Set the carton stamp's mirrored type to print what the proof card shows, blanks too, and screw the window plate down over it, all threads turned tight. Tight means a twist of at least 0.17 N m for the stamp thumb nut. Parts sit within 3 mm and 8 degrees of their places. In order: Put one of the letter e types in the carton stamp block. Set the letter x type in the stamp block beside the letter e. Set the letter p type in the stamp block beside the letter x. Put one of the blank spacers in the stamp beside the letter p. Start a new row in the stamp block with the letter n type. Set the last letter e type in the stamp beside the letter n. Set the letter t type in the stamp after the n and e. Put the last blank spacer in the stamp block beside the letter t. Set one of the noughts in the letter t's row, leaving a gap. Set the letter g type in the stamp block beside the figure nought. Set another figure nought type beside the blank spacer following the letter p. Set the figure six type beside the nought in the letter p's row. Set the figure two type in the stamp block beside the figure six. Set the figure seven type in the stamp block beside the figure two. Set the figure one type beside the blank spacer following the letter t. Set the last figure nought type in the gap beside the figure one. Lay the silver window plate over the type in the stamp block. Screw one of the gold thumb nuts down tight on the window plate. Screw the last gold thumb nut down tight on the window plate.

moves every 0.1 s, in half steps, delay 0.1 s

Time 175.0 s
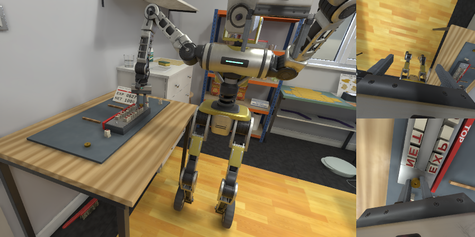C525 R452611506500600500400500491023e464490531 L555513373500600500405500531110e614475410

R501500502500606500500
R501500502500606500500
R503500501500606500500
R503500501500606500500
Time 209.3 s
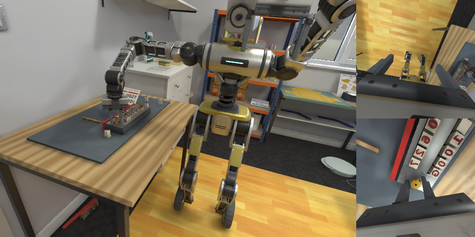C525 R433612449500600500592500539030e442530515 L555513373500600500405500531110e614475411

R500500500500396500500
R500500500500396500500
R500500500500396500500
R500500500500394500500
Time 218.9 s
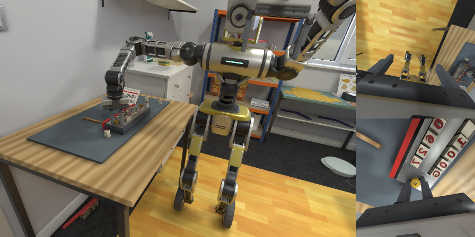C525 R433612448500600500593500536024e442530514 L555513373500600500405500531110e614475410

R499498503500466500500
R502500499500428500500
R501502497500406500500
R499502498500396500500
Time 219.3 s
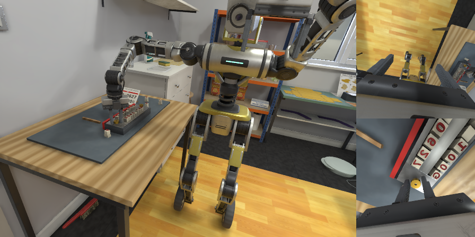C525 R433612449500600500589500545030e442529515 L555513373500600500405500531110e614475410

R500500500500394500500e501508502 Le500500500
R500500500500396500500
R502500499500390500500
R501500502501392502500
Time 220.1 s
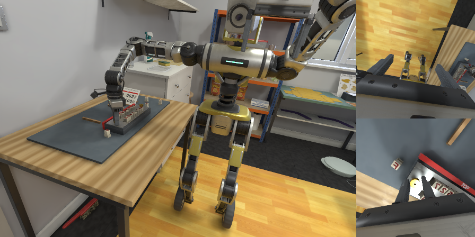C525 R433612448500600500446500584030e442530515 L555513373500600500405500531110e614475410

R498500501500396500500
R500500500500396500500
R500500500500394500500
R500500500500394500500
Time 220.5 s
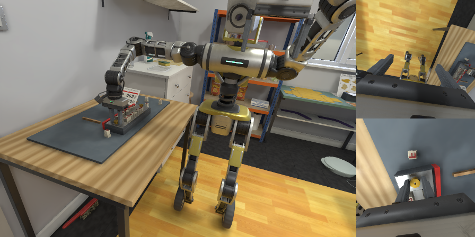C525 R433612449500600500405500530030e442530515 L555513373500600500405500531110e614475410

R500500500500396500500
R500500500500396500500
R500500500500396500500
R500500500500396500500
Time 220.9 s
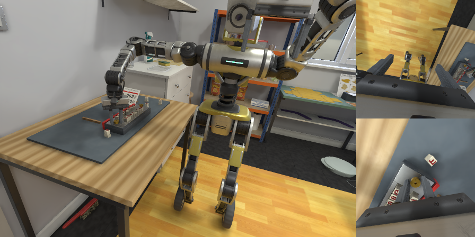C525 R433612448500600500412500453030e442530515 L555513373500600500405500531110e614475410

R500500500500398500500
R500500500500416500500
R500500500500440500500
R500500500500468500500
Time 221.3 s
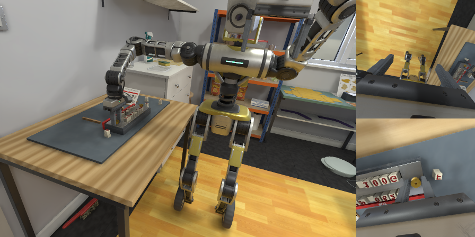C525 R433612448500600500469500405030e442530515 L555513373500600500405500531110e614475410

hold
hold
R500500500500524500490
R500500500500548500500
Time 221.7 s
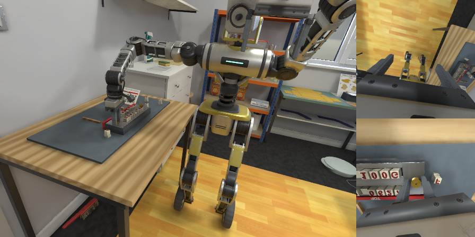C525 R433612448500600500489500401030e442530515 L555513373500600500405500531110e614475410

R499500503502574499500
R499500503502594499500
R498500501500604500500
R498500501500606500500
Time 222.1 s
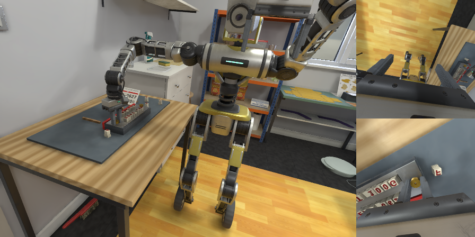C525 R433612448500600500449500414024e442530514 L555513373500600500405500531110e614475410

R498500501500604500500
R498500501500604500500
R498500501500606500500
R498500501500606500500
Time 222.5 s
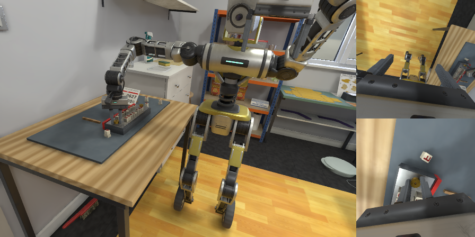C525 R433612448500600500403500476024e442530514 L555513373500600500405500531110e614475410

R498500501500604500500
R498500501500604500500
R498500501500606500500
R498500501500606500500
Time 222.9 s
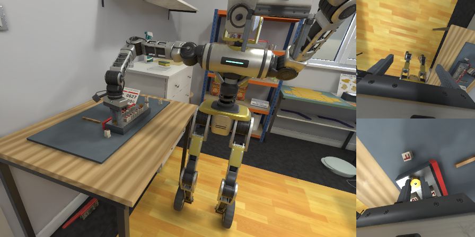C525 R433612448500600500421500561024e442530515 L555513373500600500405500531110e614475410

R498498501500604500500
R498498501500604500500
R498498501501606502500
R497498502501606502500
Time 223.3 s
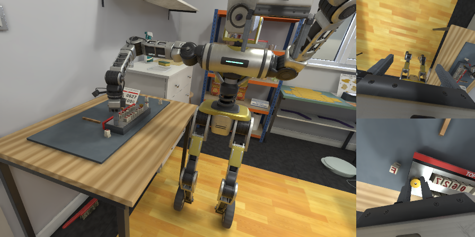C525 R433612448500600499488501599024e442530515 L555513373500600500405500531110e614475410

R497498502500606500500
R497498502500606500500
R497498502500604500500
R498498501500600500500
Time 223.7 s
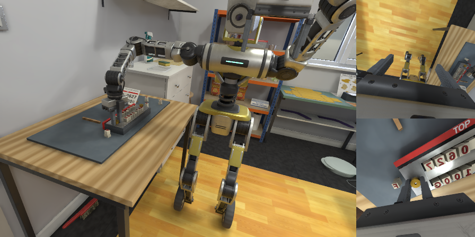C525 R433612448500600500555500584024e442530514 L555513373500600500405500531110e614475410

R498498501502584499500
R499498503502556499510
R499498503501510502507
R500500500500464500500
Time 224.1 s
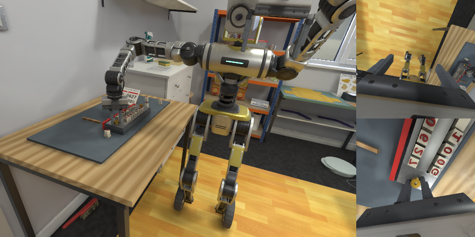C525 R433612448500600500596500528034e442530514 L555513373500600500405500531110e614475410

R499500498500428500500
R500500500500404500500
R500500500500394500500
R500500500500394500500
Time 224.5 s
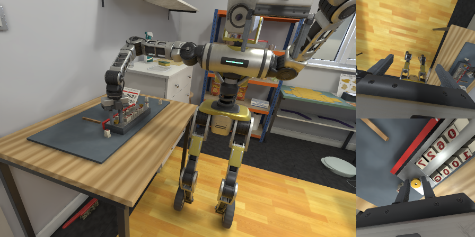C525 R433612449500600500573500569031e442530514 L555513373500600500405500531110e614475410

R500500500500394500500
R500500500500394500500
R500500500500394500500
R500500500500394500500
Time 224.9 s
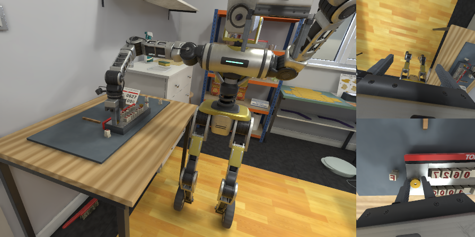C525 R433612448500600500501500600031e442530514 L555513373500600500405500531110e614475410

R500500500500392500500
R500500500500392500500
R500500500500394500500
R500500500500394500500
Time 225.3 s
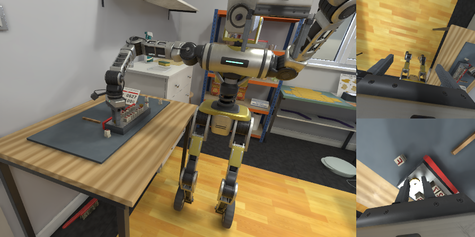C525 R433612448500600500428500569031e442530514 L555513373500600500405500531110e614475410

R500500500500394500500
R500500500500394500500
R500500500500394500500
R500500500500394500500e499506503 Le500500500
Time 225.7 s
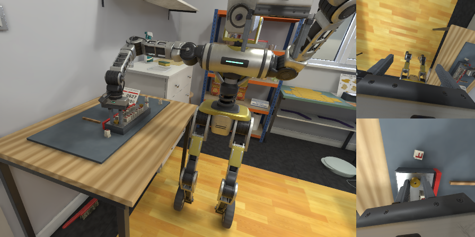C525 R433612448500600500400500506031e442529514 L555513373500600500405500531110e614475410

R500500500500394500500
R499498498500390500500
R501502502502390499500
R500500500500392500500
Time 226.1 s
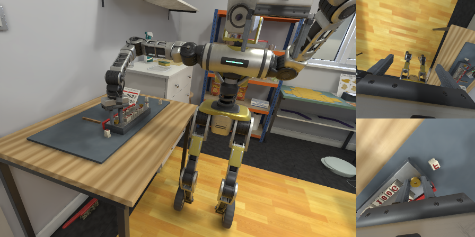C525 R433612448499600500433500425031e443530515 L555513373500600500405500531110e614475410

R500500500500394500500
R500500500500394500500
R500500500500394500500
R500500500500394500500
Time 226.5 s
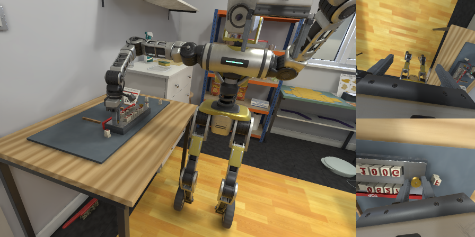C525 R433612448500600500508500400031e442530515 L555513373500600500405500531110e614475410

R500500500500394500500
R500500500500398500500
R500500500500416500500
R500500500500440500500
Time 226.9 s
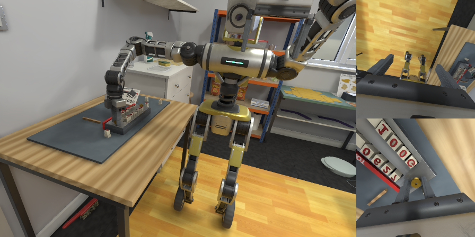C525 R433612448500600500577500436031e442530515 L555513373500600500405500531110e614475410

R500500500500468500500
hold
R500500500500498500500
hold
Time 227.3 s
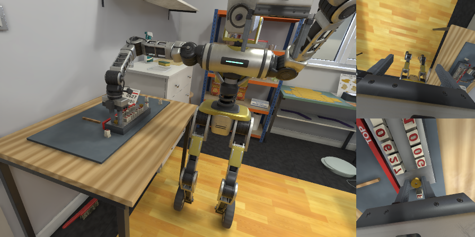C525 R433612448500600500592500460031e442530515 L555513373500600500405500531110e614475410

hold
R500500500500546500485
R500500500500590500500
R498500501500606500500
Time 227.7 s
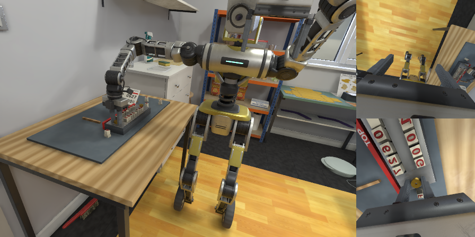C525 R433612448500600499586500449023e443530515 L555513373500600500405500531110e614475410

R498500501502602499500
R498500501502578499500
R498500501501552502500
R498500501501538502500
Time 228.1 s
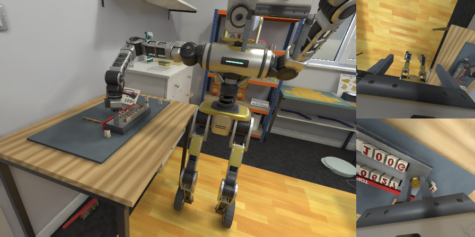C525 R433612448501600500532500405023e442530515 L555513373500600500405500531110e614475410

R498500501500534500504
R498500501500534500500
R498500501500540500500
R498500501500566500500
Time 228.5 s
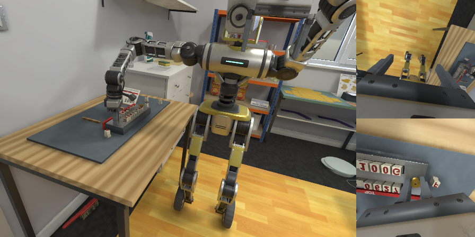C525 R433612448500600500504500400023e442530514 L555513373500600500405500531110e614475410

R498500501500592500500
R498500501500604500500
R498500501500608500500
R498500501500608500500
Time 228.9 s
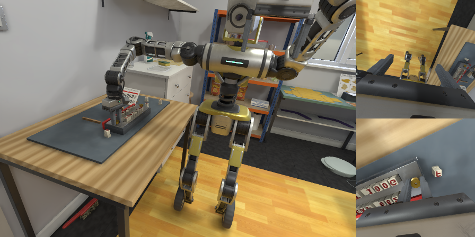C525 R433612448500600500445500416023e442530514 L555513373500600500405500531110e614475410

R498500501500602500500
R498500501500576500500
R499500503500550500500
R499498503500538500500
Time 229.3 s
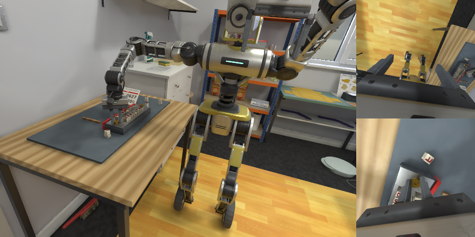C525 R433612448500600500404500473023e442530514 L555513373500600500405500531110e614475410

R499498503500536500500
R498498501500536500500
R498498501502540499500
R499498503502566499500
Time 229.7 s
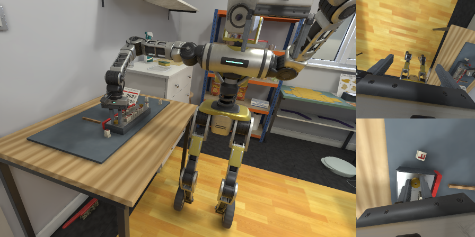C525 R433612448500600500400500501023e442530515 L555513373500600500405500531110e614475410

R499498503500592500500
R499498503500604500500
R499498503500604500500
R500500500500490500500
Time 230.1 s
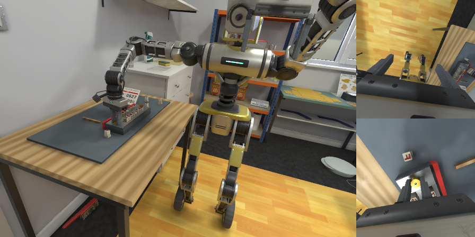C525 R433612448500600500419500558024e442530515 L555513373500600500405500531110e614475410

R497500499500446500490
R500500500500478500500
hold
hold
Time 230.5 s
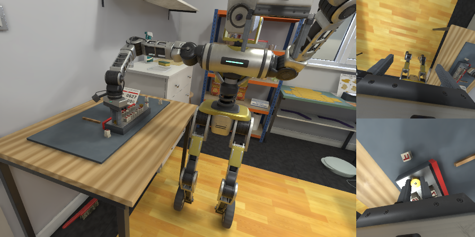C525 R433612448500600500416500555023e442530514 L555513373500600500405500531110e614475410

R500500500500544500500
R500500500500588500500
R500500500500604500500
R500500500500598500500
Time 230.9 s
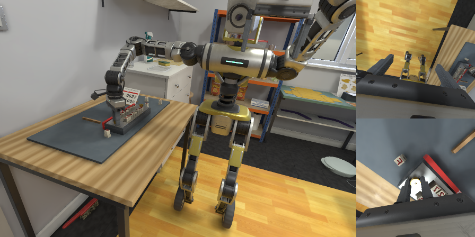C525 R433612448500600500445500584025e442530514 L555513373500600500405500531110e614475410

R498500501500562500500
R498500501500524500500
hold
hold
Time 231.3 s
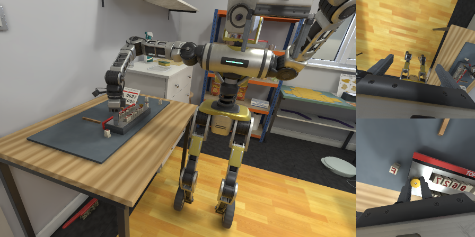C525 R433612448500600500480500598023e442530514 L555513373500600500405500531110e614475410

R498500501500500500513
hold
hold
R502500499
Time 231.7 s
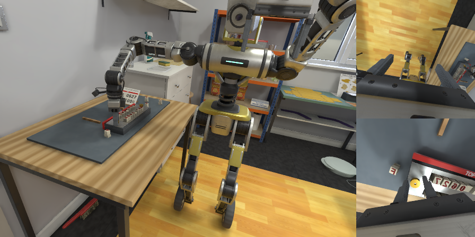C525 R433612449500600500480500598036e442530515 L555513373500600500405500531110e614475410

R502498499
R502490499
R500476500
R501454502
R507432503500500500524
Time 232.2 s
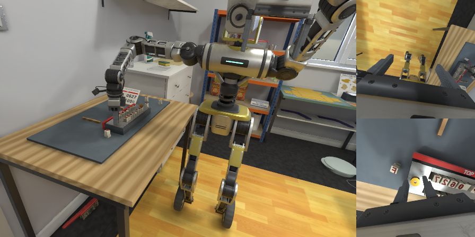C525 R433610448500600500480500598036e443528515 L555513373500600500405500531110e614475410

R517418508
R527414516
R538418521
R543426524e520466530
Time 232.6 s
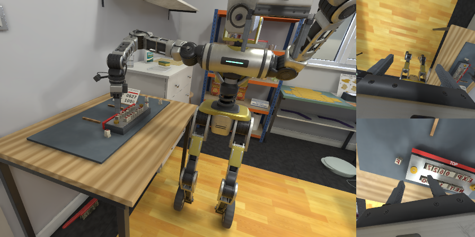C525 R436593450500600499480501598060e445521520 L555513373500600500405500531110e614475410

R545448525502500499500e518476527
R543470524
R532486519
R522496512
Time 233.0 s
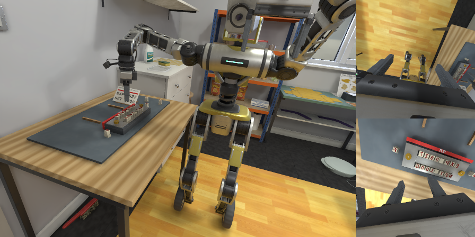C525 R446581456500600500480500598060e449514527 L555513373500600500405500531110e614475410

R511500505
hold
hold
hold
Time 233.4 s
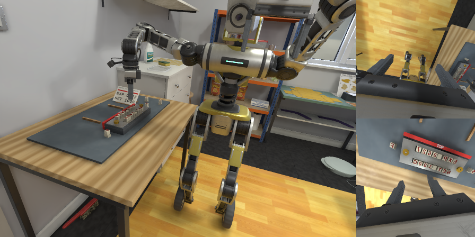C525 R449580457500600500480500598060e451512528 L555513373500600500405500531110e614475410

hold
hold
hold
hold
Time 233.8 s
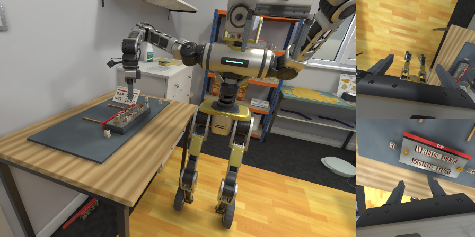C525 R449580457500600500480500598060e450512528 L555513373500600500405500531110e614475410

hold
hold
hold
hold
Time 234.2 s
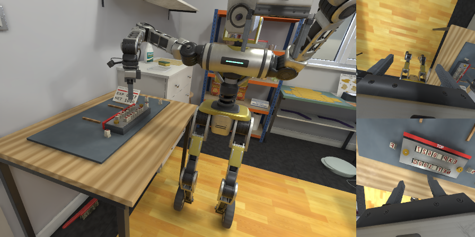C525 R449580457500600500480500598060e450512528 L555513373500600500405500531110e614475410

done
